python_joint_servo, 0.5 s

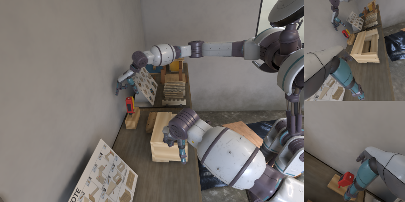R joints 94 39 -79 78 60 -64 40, 897 -218 1108, 0 0 -100, 100 5 0, 85, tips 21 -14 152, 22 129 153, 8 54 93. L joints 44 65 -25 118 87 -72 -20, 568 296 1082, 0 0 -100, -53 85 0, 85, tips 21 14 152, 21 -129 153, 9 -55 94. Torso joints 544. Base. Camera 536 945 1704, 14 -86 -49, -99 -11 -9
right.servo_j([1.636, 0.689, -1.374, 1.367, 1.043, -1.124, 0.693])
right.gripper.move(0.085)
right.move_thumb(0.021, -0.014, 0.152)
right.move_index(0.022, 0.129, 0.153)
right.move_middle(0.008, 0.054, 0.093)
left.servo_j([0.764, 1.128, -0.445, 2.055, 1.514, -1.260, -0.355])
left.gripper.move(0.085)
left.move_thumb(0.021, 0.014, 0.152)
left.move_index(0.021, -0.129, 0.153)
left.move_middle(0.009, -0.055, 0.094)
torso.move(0.544)
base.move(0.000, 0.000, 0.000)

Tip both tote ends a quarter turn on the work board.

right.servo_j([1.590, 0.792, -1.336, 1.536, 1.055, -1.107, 0.788])
right.gripper.move(0.062)
right.move_thumb(0.021, 0.004, 0.153)
right.move_index(0.022, 0.116, 0.155)
right.move_middle(0.008, 0.055, 0.093)
left.servo_j([0.703, 1.078, -0.448, 2.049, 1.403, -1.146, -0.096])
left.gripper.move(0.059)
left.move_thumb(0.022, -0.005, 0.153)
left.move_index(0.021, -0.109, 0.155)
left.move_middle(0.009, -0.055, 0.093)
